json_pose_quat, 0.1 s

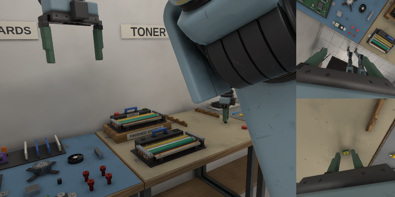R 416 -530 26, 0 0 -100, 22 -98 0, 34. L 426 284 387, 0 0 -100, 0 -100 0, 110. Base. Camera -39 533 384, 68 -70 -21, -73 -69 -5
{"right": {"position": [0.416, -0.530, 0.026], "rotation": [0.001, -0.994, -0.110, -0.001], "gripper": 0.034}, "left": {"position": [0.426, 0.284, 0.387], "rotation": [0.000, 1.000, 0.000, 0.001], "gripper": 0.110}, "base": [0.000, 0.000, 0.000]}

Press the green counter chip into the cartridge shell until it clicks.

{"right": {"position": [0.415, -0.530, 0.022]}, "left": {"position": [0.426, 0.284, 0.386]}}
